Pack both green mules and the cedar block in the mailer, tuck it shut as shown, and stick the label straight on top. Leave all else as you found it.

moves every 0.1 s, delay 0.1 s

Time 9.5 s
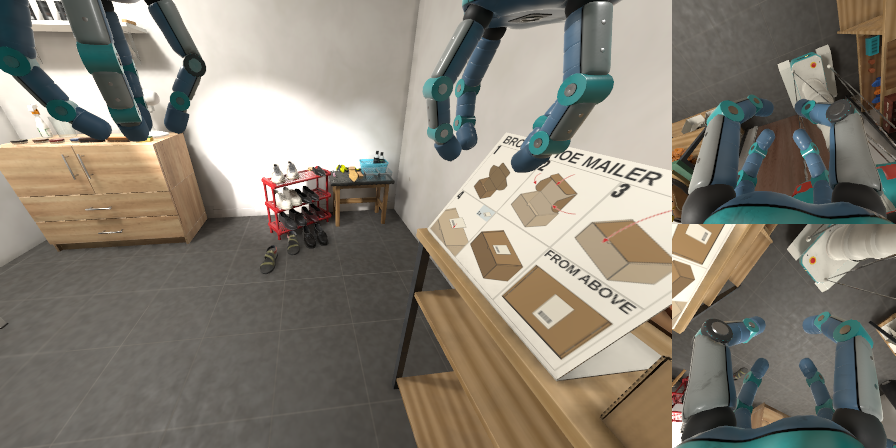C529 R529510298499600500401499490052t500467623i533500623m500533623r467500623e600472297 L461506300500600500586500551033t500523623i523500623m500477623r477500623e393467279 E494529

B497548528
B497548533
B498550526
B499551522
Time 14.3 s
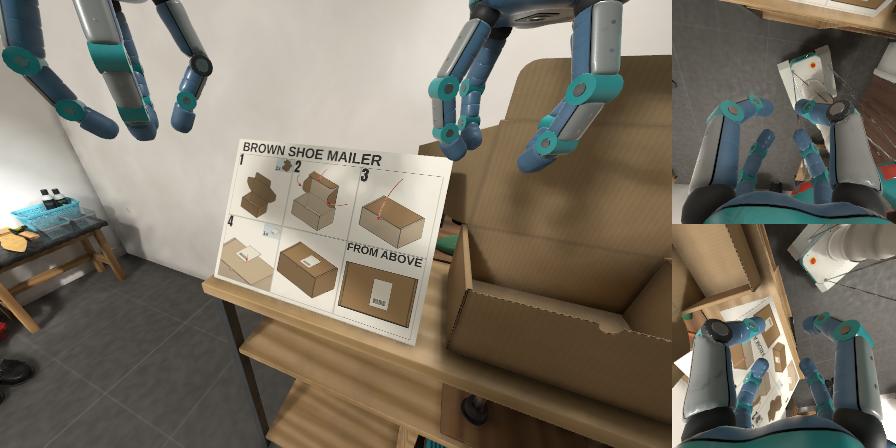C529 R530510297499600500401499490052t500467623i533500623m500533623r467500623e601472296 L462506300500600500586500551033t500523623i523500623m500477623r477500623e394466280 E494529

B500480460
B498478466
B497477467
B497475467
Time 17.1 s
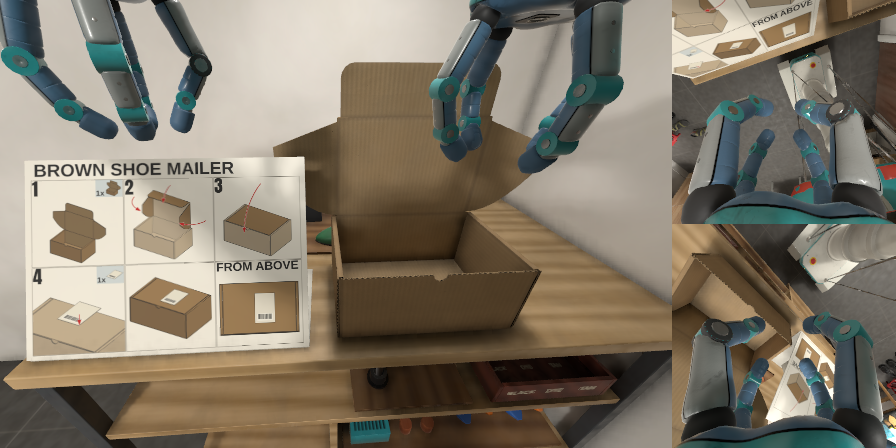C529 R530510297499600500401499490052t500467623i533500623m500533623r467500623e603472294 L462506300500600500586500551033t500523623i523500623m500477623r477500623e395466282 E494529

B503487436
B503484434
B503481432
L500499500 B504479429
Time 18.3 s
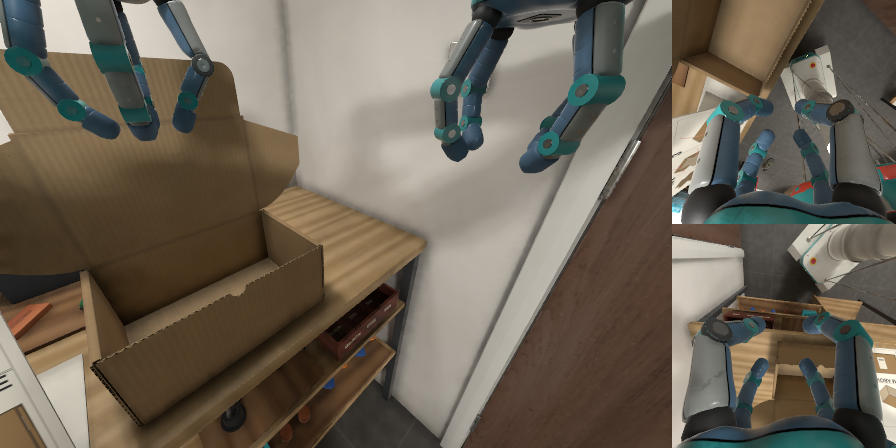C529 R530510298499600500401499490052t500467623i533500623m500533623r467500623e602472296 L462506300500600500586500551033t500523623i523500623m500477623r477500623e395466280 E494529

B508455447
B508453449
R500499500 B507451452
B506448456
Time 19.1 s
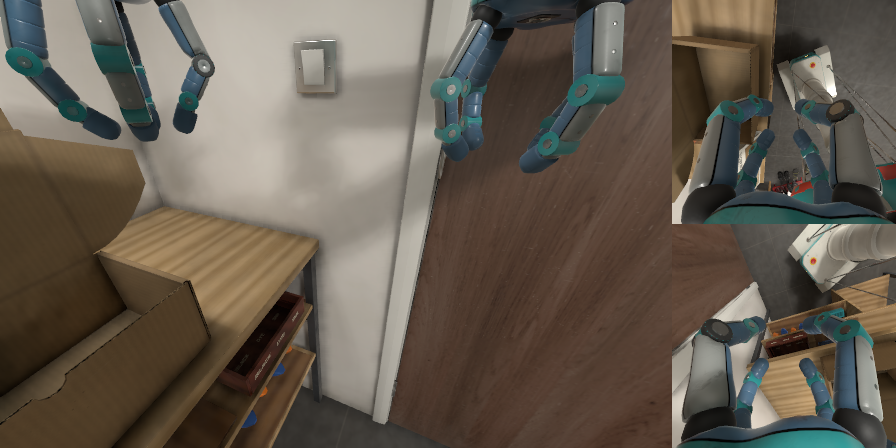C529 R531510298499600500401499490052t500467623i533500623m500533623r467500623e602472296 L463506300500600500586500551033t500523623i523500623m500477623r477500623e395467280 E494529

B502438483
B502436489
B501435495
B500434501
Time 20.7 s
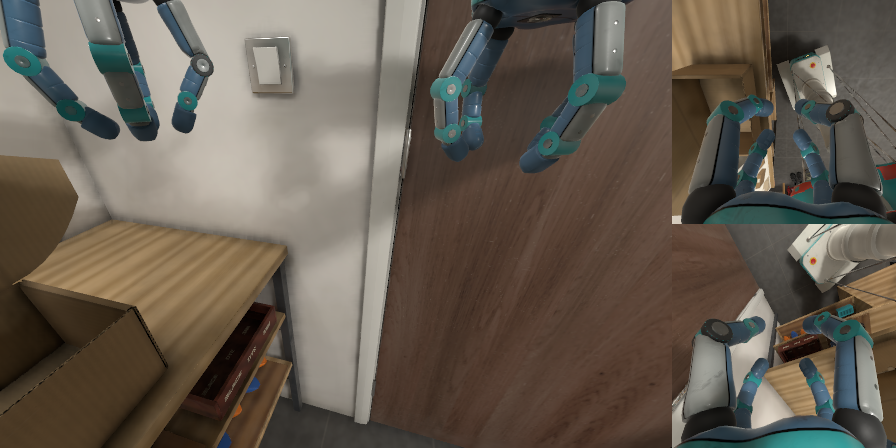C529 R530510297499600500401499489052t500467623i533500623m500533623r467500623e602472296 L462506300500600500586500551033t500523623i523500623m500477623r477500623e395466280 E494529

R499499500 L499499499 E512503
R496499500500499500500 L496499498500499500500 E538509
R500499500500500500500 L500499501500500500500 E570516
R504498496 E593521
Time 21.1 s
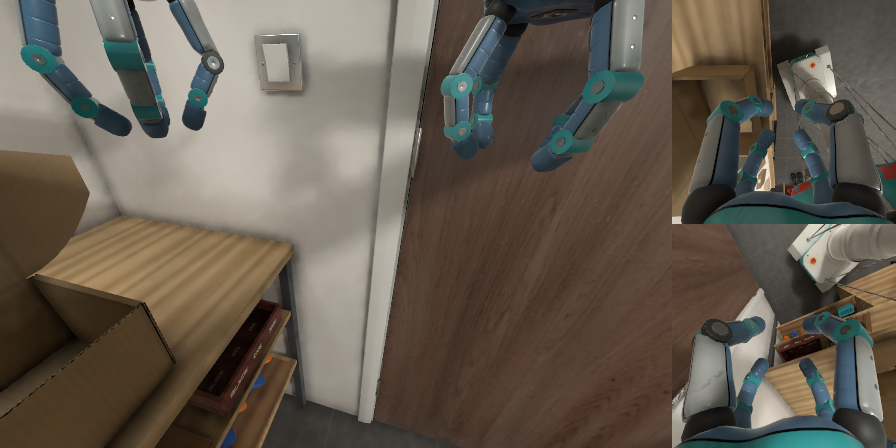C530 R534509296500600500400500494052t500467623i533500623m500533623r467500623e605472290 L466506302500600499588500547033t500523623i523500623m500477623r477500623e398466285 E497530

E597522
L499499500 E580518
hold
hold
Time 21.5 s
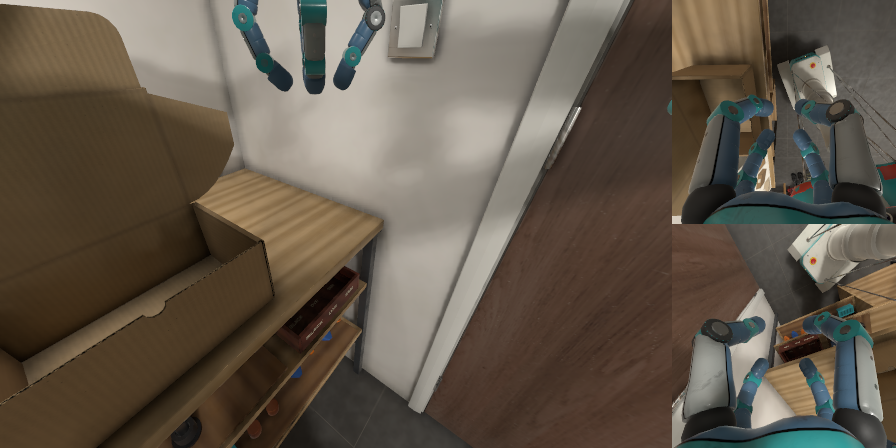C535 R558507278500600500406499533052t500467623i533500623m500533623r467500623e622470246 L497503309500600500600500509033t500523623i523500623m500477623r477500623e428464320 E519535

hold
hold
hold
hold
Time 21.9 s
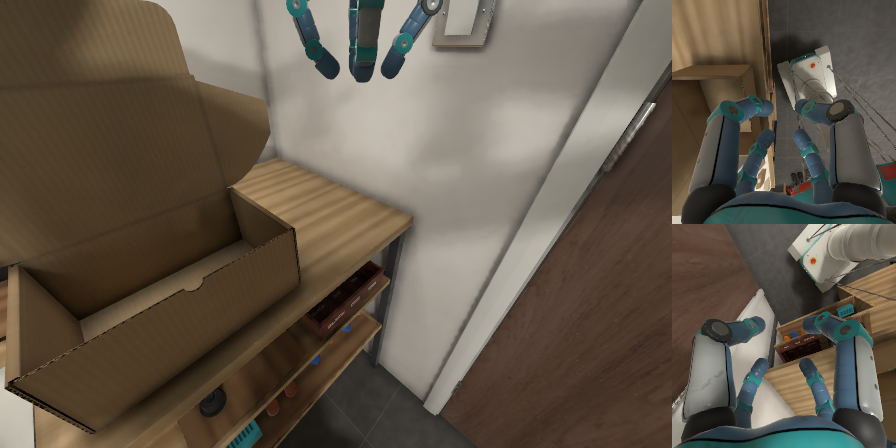C536 R562507273500600500408499540052t500467623i533500623m500533623r467500623e623470237 L504503309500600500600500501033t500523623i523500623m500477623r477500623e435464326 E524536

hold
Le498496500
Le496484499
R500499499 L500499499e496472497
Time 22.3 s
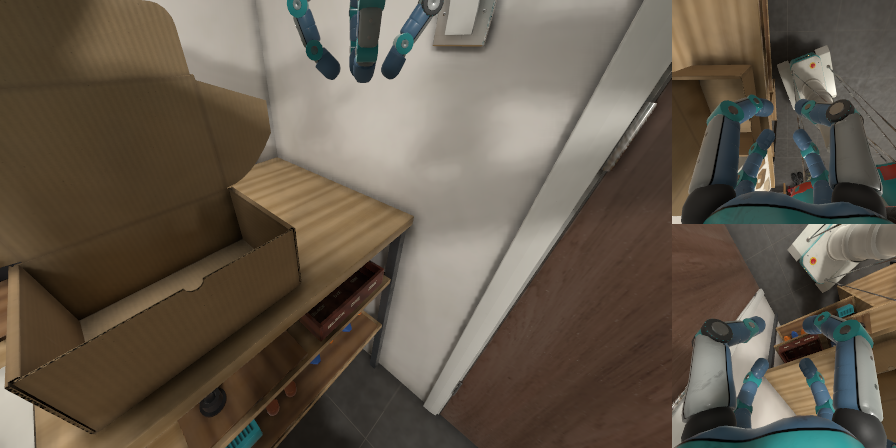C536 R562507273500600500409499540052t500467623i533500623m500533623r467500623e623469237 L504503309500600500600500501033t500523623i523500623m500477623r477500623e435463325 E524536

Le496467495
Le496468494
Le499467492
Le500468491
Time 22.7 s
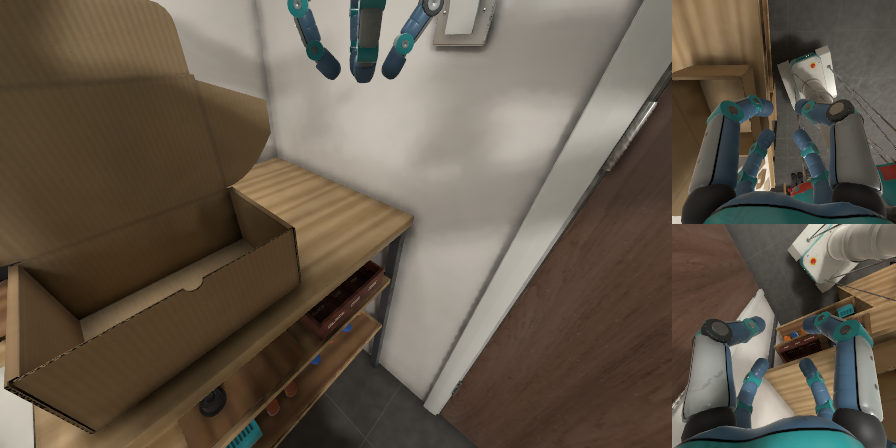C536 R562507273500600500408499540052t500467623i533500623m500533623r467500623e623470237 L504503309500600500600500501033t500523623i523500623m500477623r477500623e433450324 E524536

L500499498e502470490
Le503471489
L499498499e502479491
hold
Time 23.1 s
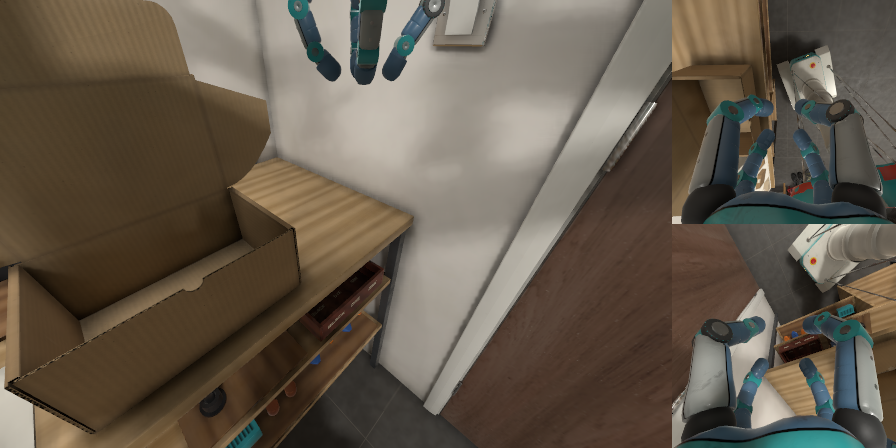C536 R562507273500600500409499540052t500467623i533500623m500533623r467500623e623470237 L504503309500600500600500502033t500523623i523500623m500477623r477500623e434436319 E524536

hold
hold
hold
L494510498501500500500
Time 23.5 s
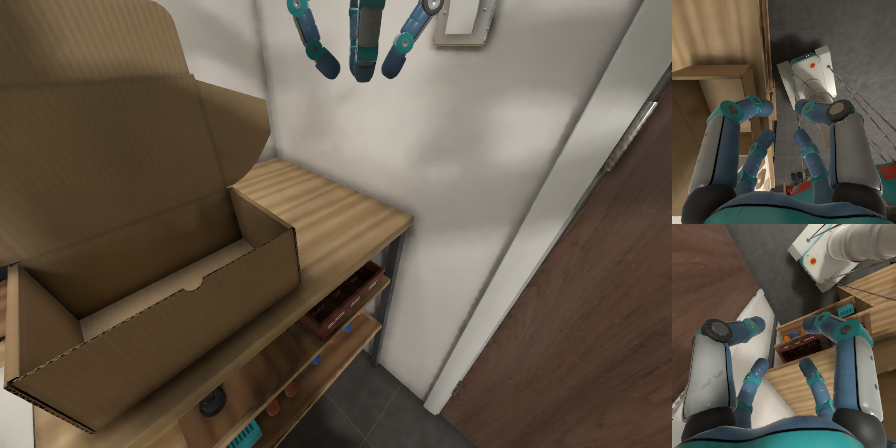C536 R562507273500600500409499540052t500467623i533500623m500533623r467500623e623469236 L504503309500600500600500502033t500523623i523500623m500477623r477500623e434434318 E524536

L488522497502500500500
L483531497505500501500
L479536498507499501500
L476537498507499500500
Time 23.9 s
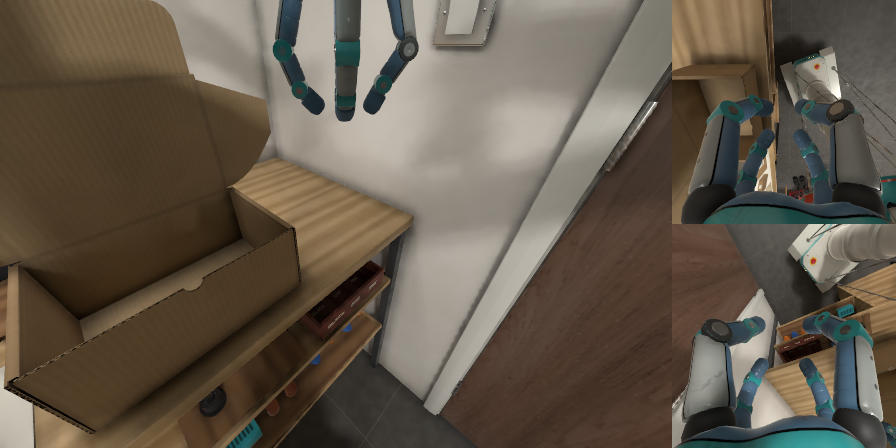C536 R562507273500600500409499540052t500467623i533500623m500533623r467500623e623469236 L500512309499600503600501501033t500523623i523500623m500477623r477500623e432437319 E524536

L473536500504500500500e487513504
L471535503500500500500
L470533506496500500500
L469530508494500499500
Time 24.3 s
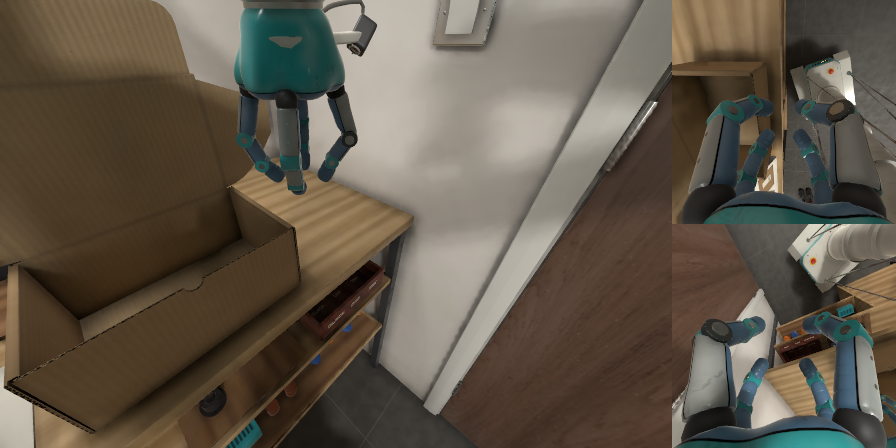C536 R562507273500600500409499540052t500467623i533500623m500533623r467500623e623469237 L488528309499600509600501502033t500523623i523500623m500477623r477500623e426443321 E524536

L470526509494500499500
L475520508496500500500
L483514506498500500500
L491507503
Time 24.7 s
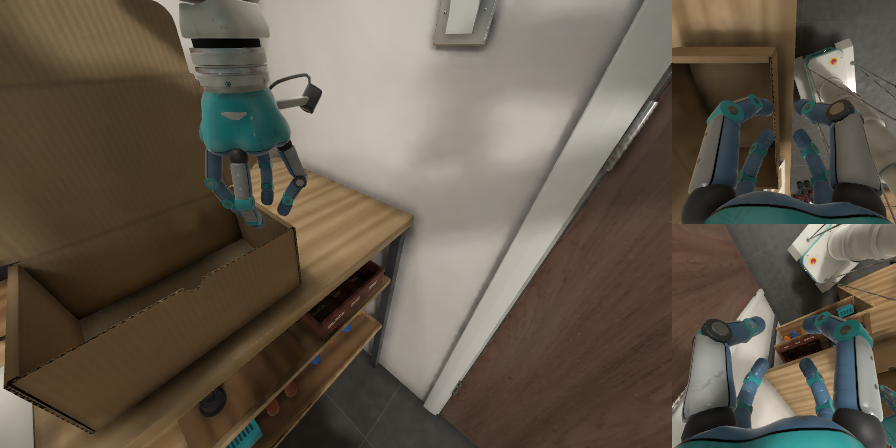C536 R562507273500600500409499540052t500467623i533500623m500533623r467500623e623469236 L476540313500600501600500502033t500523623i523500623m500477623r477500623e414451321 E524536

hold
hold
hold
L500508499
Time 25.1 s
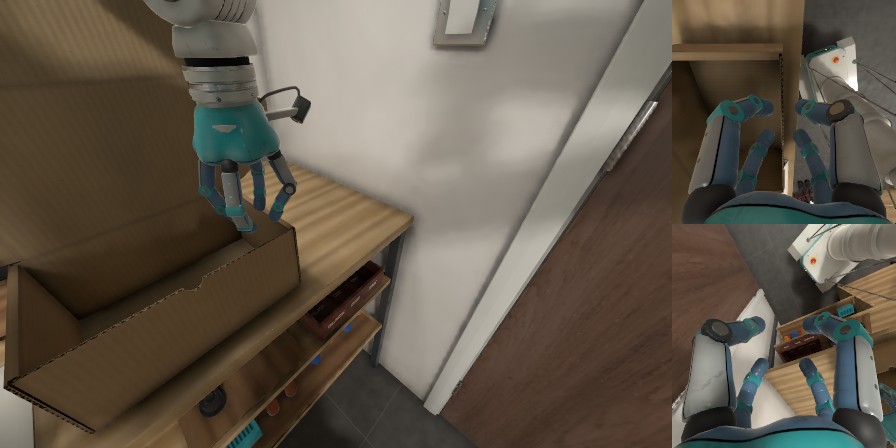C536 R562507273500600500409499540052t500467623i533500623m500533623r467500623e623469237 L473542314500600500600500502033t500523623i523500623m500477623r477500623e412452321 E524536

L499517499e506509504
L498522499e506512504
L498523500500499500500e505513504
L497524499
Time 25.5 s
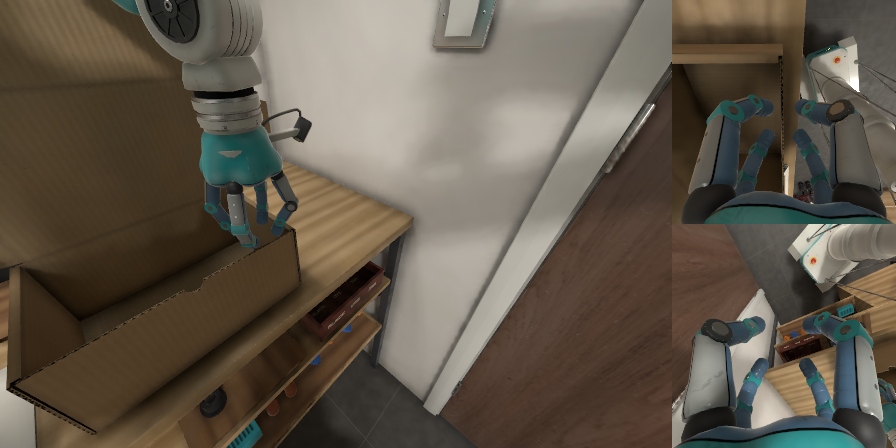C536 R562507273500600501409499540052t500467623i533500623m500533623r467500623e623470236 L473549314500600500600500502033t500523623i523500623m500477623r477500623e414456322 E524536

L498522499
L498520499
L499516500
L499509499
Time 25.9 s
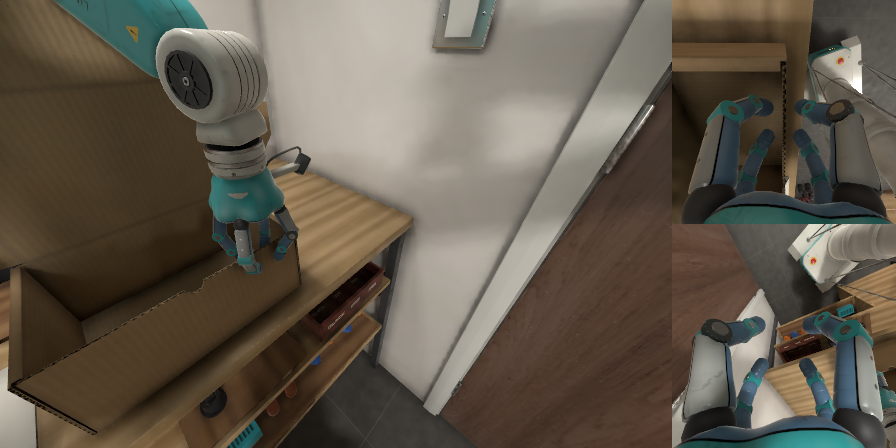C536 R562508273500600500409499540052t500467623i533500623m500533623r467500623e623470236 L472559314499600500600501503033t500523623i523500623m500477623r477500623e416463324 E524536

hold
hold
hold
Lt500496500i497500500m500503500r503500500
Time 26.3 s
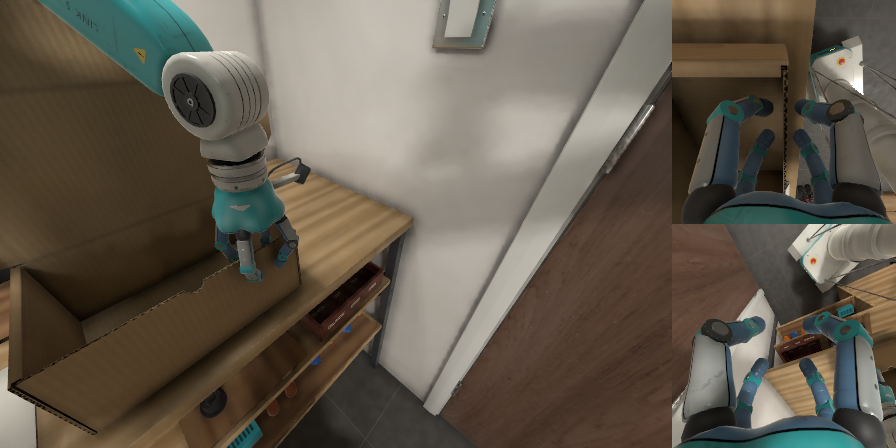C536 R562508273500600500408499540052t500467623i533500623m500533623r467500623e623470236 L472563314500600500600500503033t500523623i523500623m500477623r477500623e416465324 E524536

Lt500495500i496500500m500504500r504500500
Lt500495500
Lt500495500i496500500m500504500r504500500
Lt500495500i496500500m500504500r504500500
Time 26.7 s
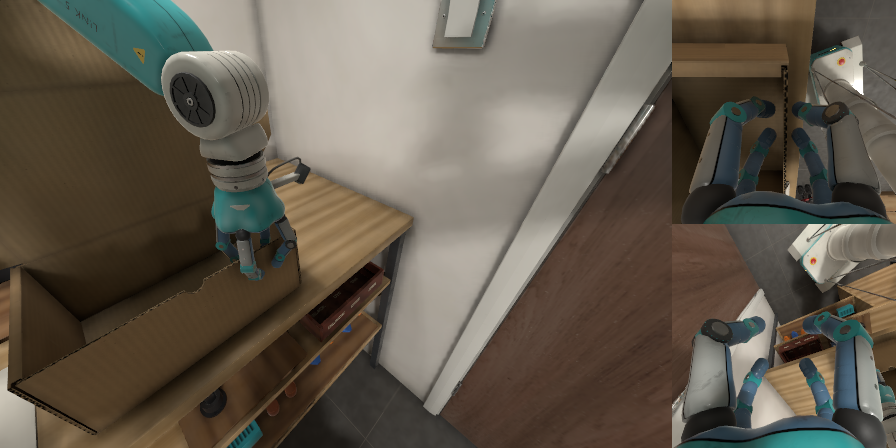C536 R562508273500600500409499540052t500467623i533500623m500533623r467500623e623470236 L472563314500600500600500503026t500519623i520500623m500480623r480500623e416465324 E524536

Lt500495500i496500500m500504500r504500500
Lt500495500i496500500m500504500r504500500
Lt500495500i496500500m500504500r504500500
Lt500495500i496500500m500504500r504500500
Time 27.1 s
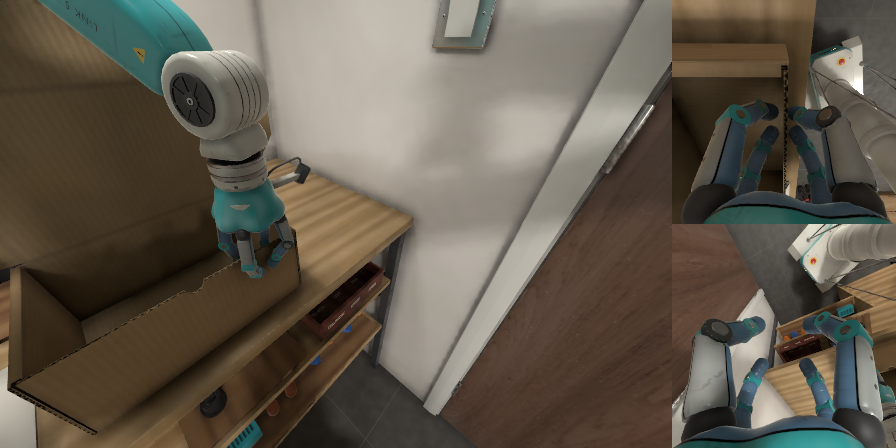C536 R562508273500600500409499540052t500467623i533500623m500533623r467500623e623470236 L472563314500600500600500503016t500513623i516500623m500484623r484500623e416465324 E524536

Lt500495500i495500500m500505500r505500500
Lt500500499i495500500m500505500r505500500
Li495500500m500505500r505500500
Li497500500m500503500r505500500
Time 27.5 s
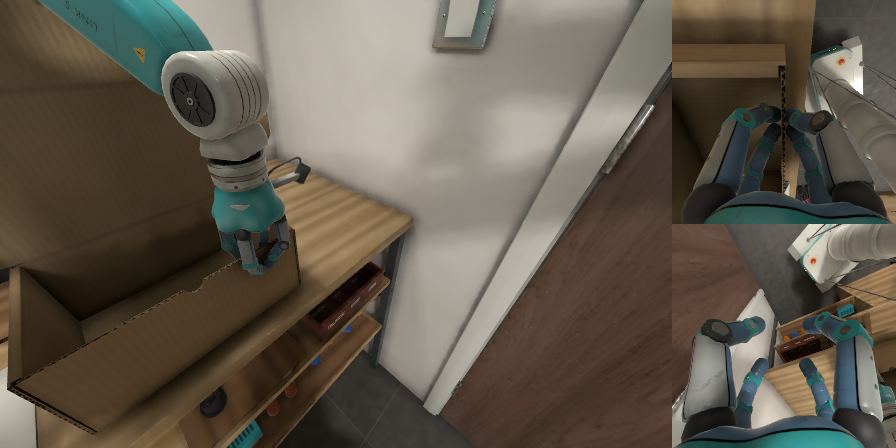C536 R562508273500600500409499540052t500467623i533500623m500533623r467500623e623470236 L472563314500600500600500503008t500509624i512500623m500488623r489500623e416465324 E524536

Lt500501500i500500499m500500499r503500500
Lt500494497i491500495m500509495r509500495
Lt500487493i482500488m500518488r517500488
L501499500500501500500i482500489m500518489
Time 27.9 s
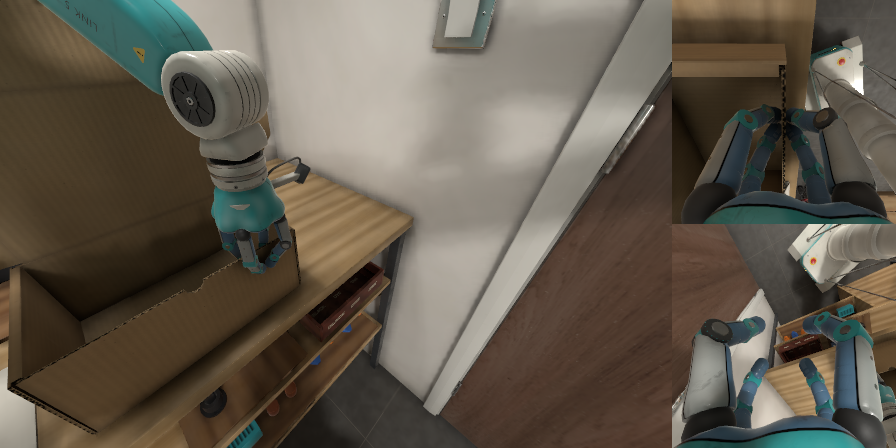C536 R562508273500600500409499540052t500467623i533500623m500533623r467500623e623470236 L472563314500600500600500503007t500510623i510500623m500490623r491500624e416465324 E524536

L508499500500504500500t500490495i484500490m500516490
L516498499500508500500t500491495r515500490
L520498499500510500500m500515491
L520498499500511499500t500490494i482500489m500517489r518500488
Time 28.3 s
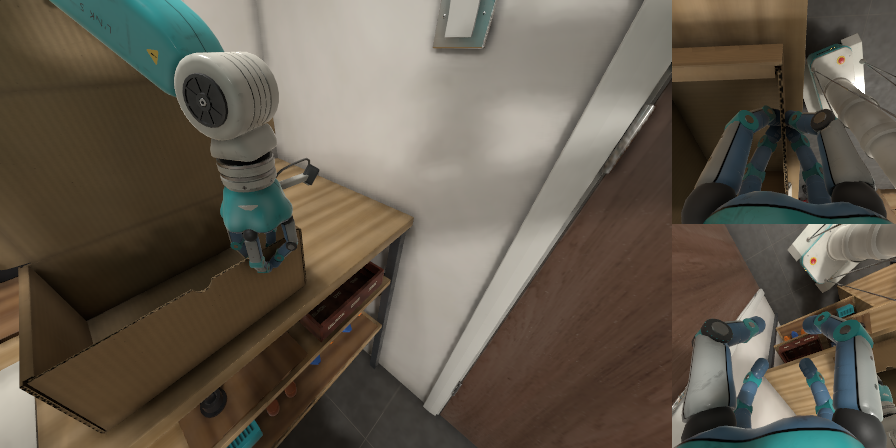C536 R562508273500600500409499540052t500467623i533500623m500533623r467500623e623470236 L475563314499600500600501497002t500508622i508500622m500492622r492500622e419466325 E524536

L519498499500511499500t500488493i480500487m500519488r520500487
L518498499500511500500t500487492i478500485m500521486r522500485
L518498499500511500500
L518499499500511500500r521500485
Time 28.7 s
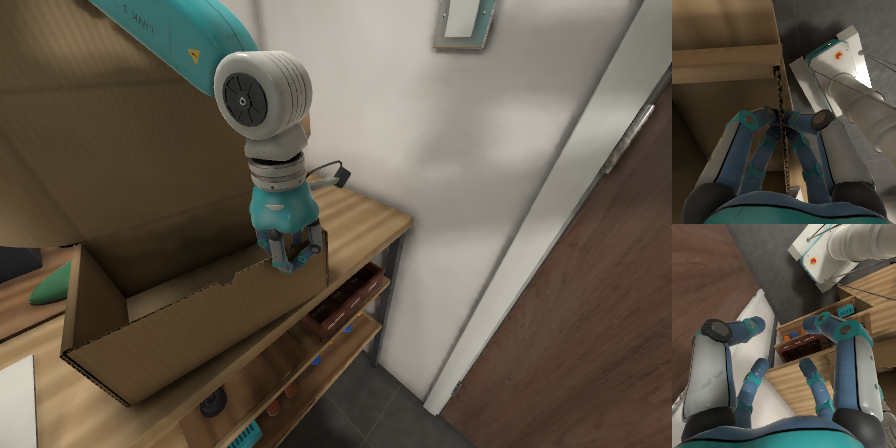C536 R562508273500600500409499540052t500467623i533500623m500533623r467500623e623470236 L484563314500600500598500480002t500507622i508500622m500492622r492500622e427467325 E524536

L517499500500511500500
L517499500500511500500e518499500
L516498500501511500500
L516498500501511500500
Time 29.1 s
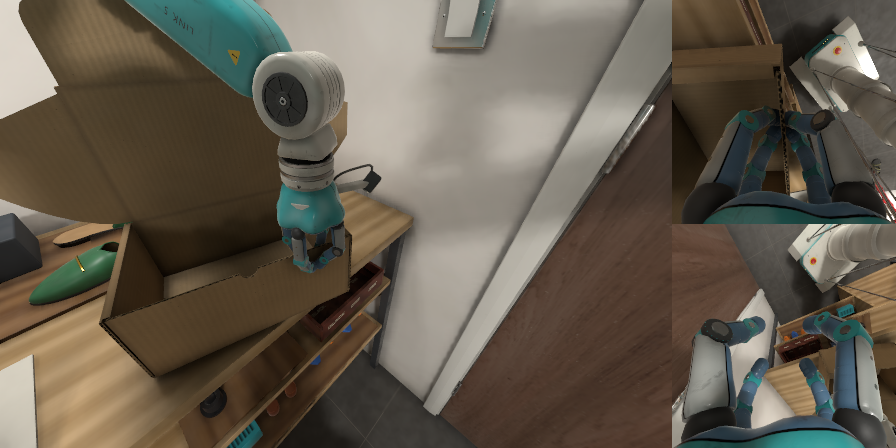C536 R562508273500600500409499540052t500467623i533500623m500533623r467500623e623470236 L492563314499600500594500465001t500507622i508500622m500493622r492500622e435467326 E524536

L514498500500510499500
L511499500500509499500
L506499500500506500500
hold
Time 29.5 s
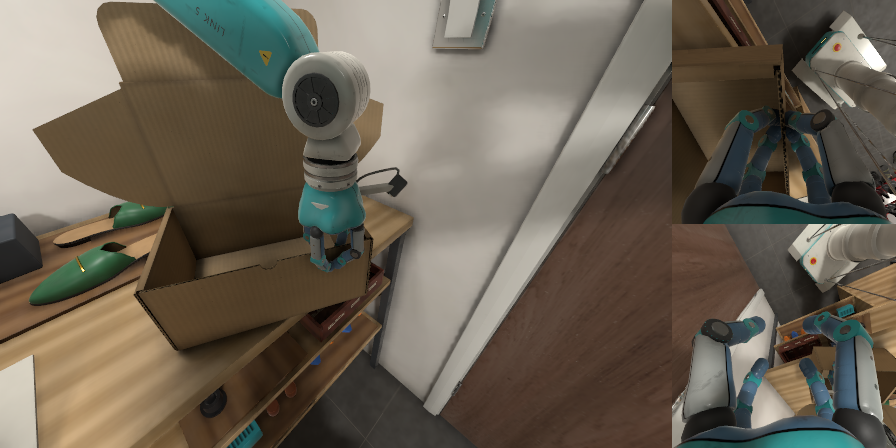C536 R562508273500600500409499540052t500467623i533500623m500533623r467500623e623470236 L498563314500600500587500451001t500507622i508500622m500493622r492500622e440468325 E524536

L500498499
hold
Lt500490494i483500490m499516490r516500490
Lt500497498i494500497m500506497r506500497
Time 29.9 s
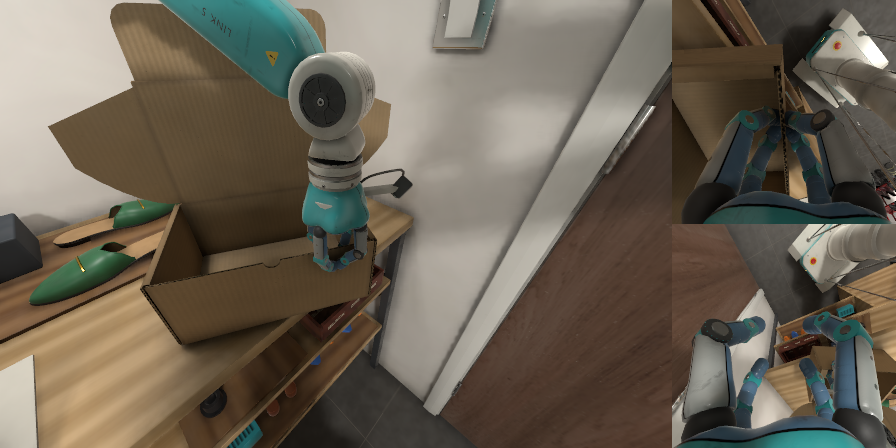C536 R562508273500600500409499540052t500467623i533500623m500533623r467500623e623470236 L499563314500600500586500449001t500507622i508500622m500493622r492500622e441468325 E524536

L500498499t500501500i501500500m500499500r499500500
Lt500502500i502500500m500498500r498500500
Lt500503500i503500500m500497500r497500500
Lt500504500i504500500m500496500r496500500
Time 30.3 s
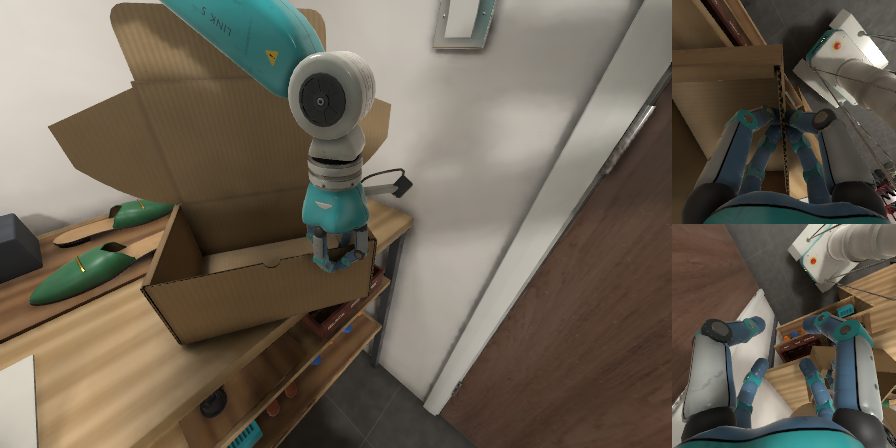C536 R562508273500600500409499540052t500467623i533500623m500533623r467500623e623470236 L499563314500600500586500449005t500509622i510500623m500490622r490500623e441468325 E524536

Lt500514501i514500500m500486500r486500500
Lt500521501i522500500m500479500r476500499
Lt500525501i527500501m500473501r472500500
Lt500527500i529500500m500471500r471500500
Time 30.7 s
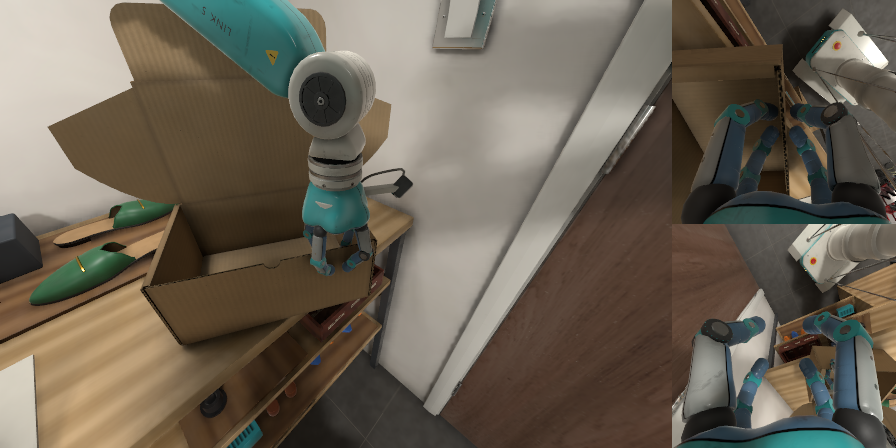C536 R562508273500600500409499540052t500467623i533500623m500533623r467500623e623470236 L499563314500600500586500449028t500522623i521500623m500480622r479500623e441468325 E524536

Lt500528500i529500500m500470500r472500500
Lt500528500i529500500m500470500r472500500
Lt500522500i525500500m500474500r476500500
hold
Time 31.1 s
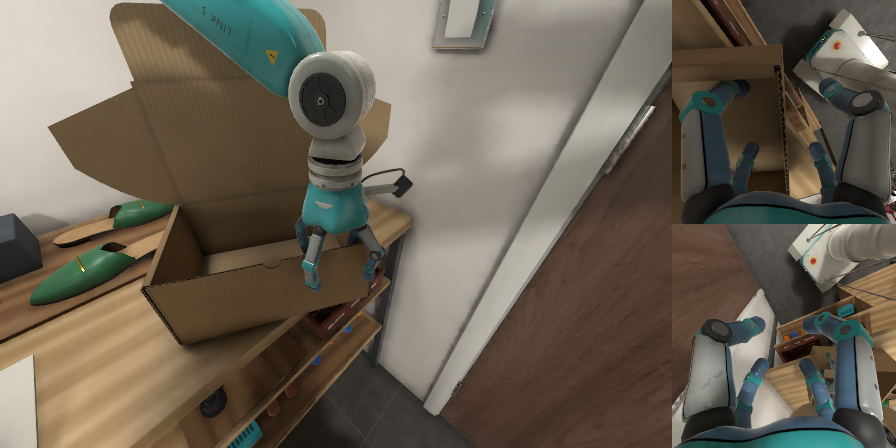C536 R562508273500600500409499540052t500467623i533500623m500533623r467500623e623470236 L499563314500600500586500449086t500551624i550500624m500451623r450500623e441468325 E524536

Lt500508499i511500498
hold
Lt500503500i505500499r499500500
Lt500501500i503500499
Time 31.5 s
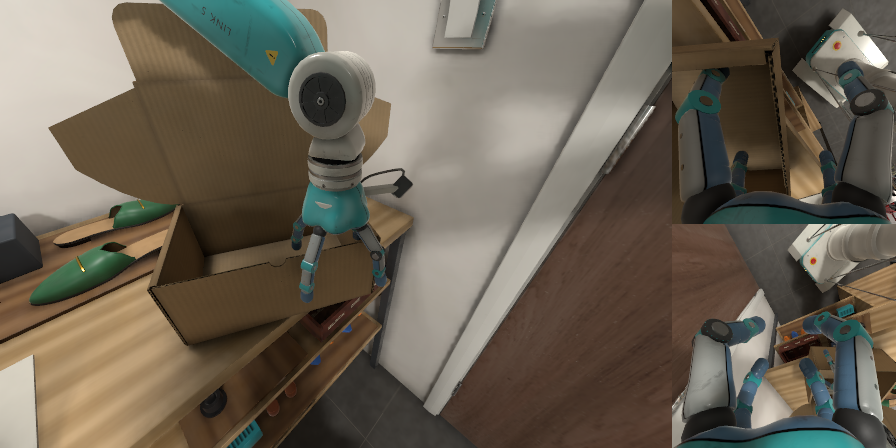C536 R562508273500600500409499540052t500467623i533500623m500533623r467500623e623470236 L499563314500600500586500449126t500570623i570500623m500430623r430500623e441468325 E524536

hold
Lt500499500
Li499500500
L500498500i498500500
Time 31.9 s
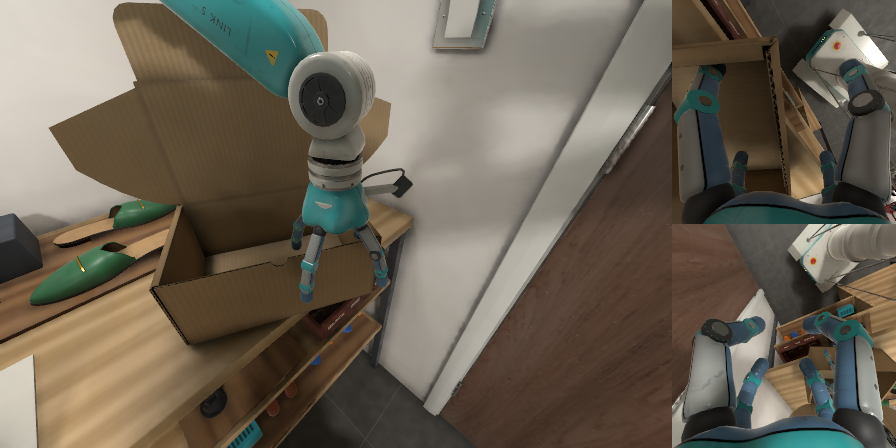C536 R562508273500600500409499540052t500467623i533500623m500533623r467500623e623470236 L499563314500600500586500449126t500571623i573500623m500429623r430500623e441468325 E524536

L500495500
L499484499
L498472499
L492461500
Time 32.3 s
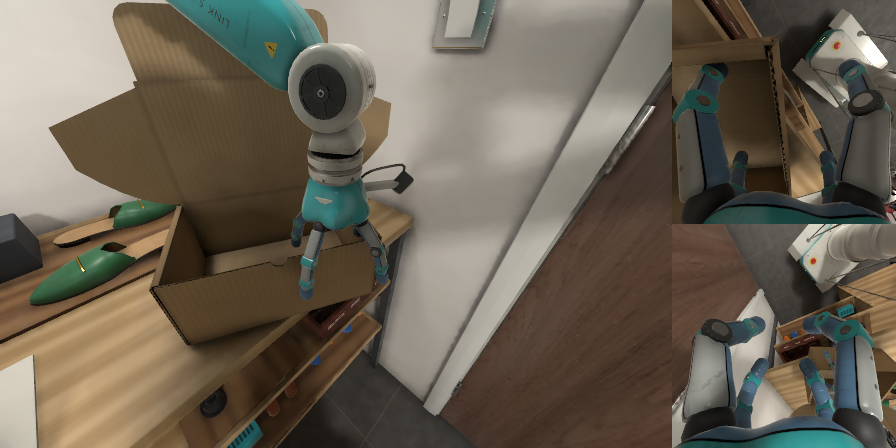C536 R562508273500600500409499540052t500467623i533500623m500533623r467500623e623470236 L499560314500600500586500449126t500570623i570500623m500429623r430500623e440466325 E524536

L484455500
L474456499500499500500
L465460499500498501500
L461464500500496501500e458473488
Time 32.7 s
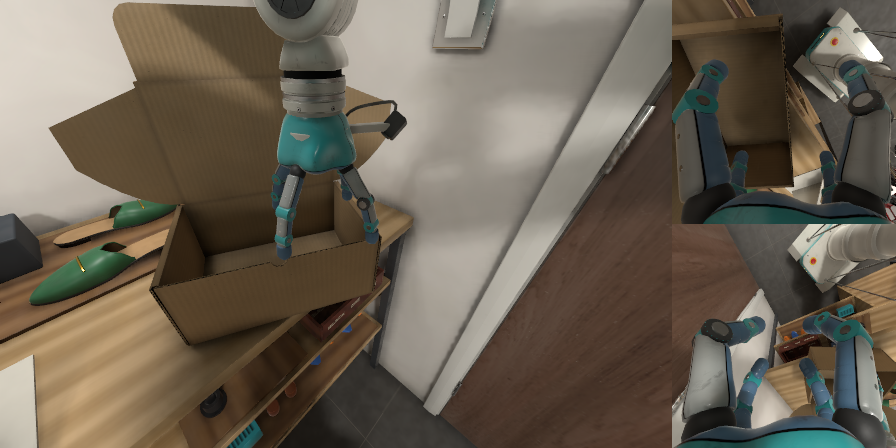C536 R562508273499600500409499540052t500467623i533500623m500533623r467500623e623470236 L492542315500600500587500450126t500570623i570500623m500429623r430500623e429454324 E524536

L459466500500495501500e456475484
L458468499500494501500
L457470500500494501500
L456471500500494502500
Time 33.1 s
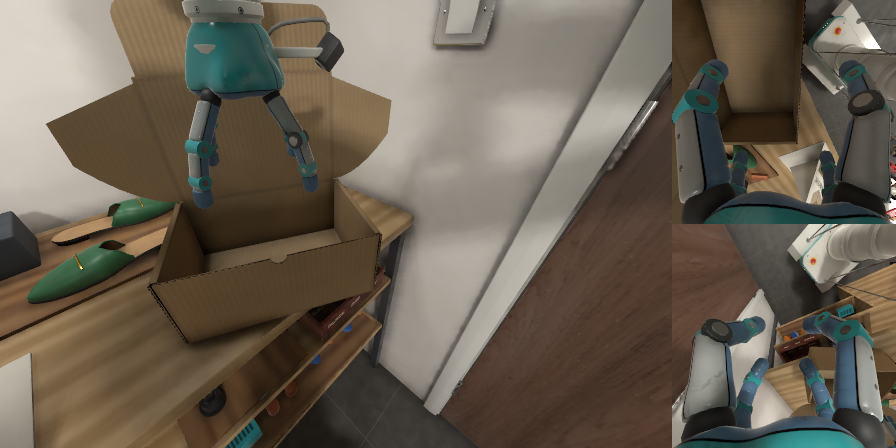C536 R562507273499600500409499540052t500467623i533500623m500533623r467500623e622469236 L474526315499600501590501456126t500570623i570500623m500429623r430500623e409442318 E524536

R500499499 L455472500500494502500
L455473501500494501500
L455473501500494501500
L454474501500494502500
